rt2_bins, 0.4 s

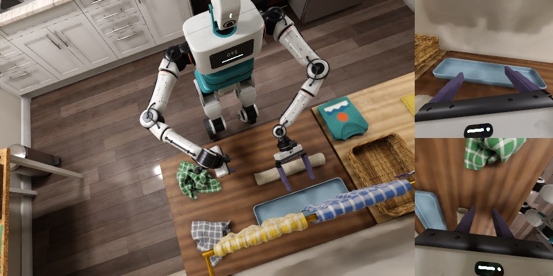R 549 -177 921, 1 34 -94, -100 3 0, 50. L 736 94 889, 93 3 -38, 12 -97 22, 123. Base. Camera 790 -227 1976, -37 -1 -93, 33 93 -14

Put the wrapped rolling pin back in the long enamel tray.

0 128 128 128 128 128 128 156 106 129 137 91 167 146 26 128 128 128
